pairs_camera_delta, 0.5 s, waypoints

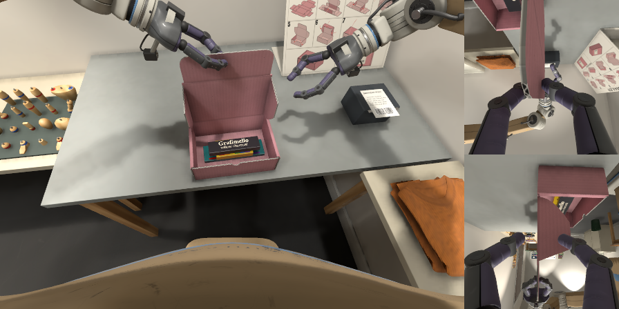R 163 -179 532, -76 41 51, 13 86 -49, 44, tips 0 -31 145, 0 30 146. L -24 -204 445, 79 24 57, -9 -86 50, 0, tips 0 7 146, 0 -9 146. Base. Head 0 60. Camera 565, 0 -50 -87

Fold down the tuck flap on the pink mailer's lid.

R: position x=+1 y=+0 z=+1 rotation rx=-0.2 ry=+0.0 rz=+0.0 grip=-1 thumb thumb_x=+0 thumb_y=+0 thumb_z=+0 index index_x=+0 index_y=+0 index_z=+0 | L: position x=+2 y=+9 z=-5 rotation rx=+15.9 ry=-1.3 rz=+1.8 thumb thumb_x=+0 thumb_y=-13 thumb_z=-7 index index_x=+0 index_y=+18 index_z=-9 | base forward=+0 left=+0 turn_left=+0.0 | head pan=+0.0 tilt=-0.1
